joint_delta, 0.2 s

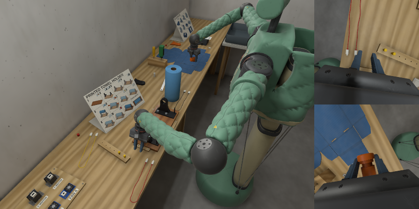R joints 100 76 -123 124 -105 78 -19, 563 -458 155, -4 -15 -99, -94 35 -1, 44. L joints 95 85 -120 118 61 -79 -49, 553 609 124, 0 34 -94, 100 0 0, 28. Torso joints 846. Base. Camera 148 1199 1098, 32 -67 -67, -90 -43 -1

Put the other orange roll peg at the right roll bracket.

R498441485548469554539490 L500500500500500500500500 B500500500
